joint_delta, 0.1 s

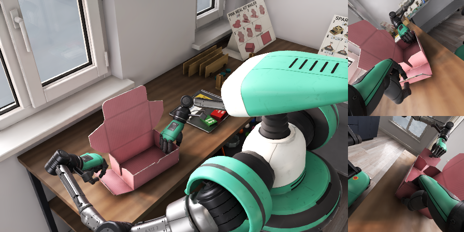R joints 51 38 -49 83 96 -75 -61, 490 -110 27, -13 13 -98, 3 99 13, 3, tips 15 38 123, 20 57 124, 5 56 123, -12 55 120, -27 56 109. L joints 56 37 -35 69 93 -84 -71, 570 201 83, 1 -15 -99, -9 98 -15, 0, tips 17 -34 107, 20 -48 107, 7 -47 63, -10 -43 56, -22 -42 51. Torso joints 222. Base. Camera -190 661 998, 53 -60 -60, -75 -66 -1

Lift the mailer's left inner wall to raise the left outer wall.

R500498500498500501499497t499526488i500485494m500494497r500496498l500500500 L536486462555446490594500t503485490i504515488m500501500r500500500l501501501 B500500500
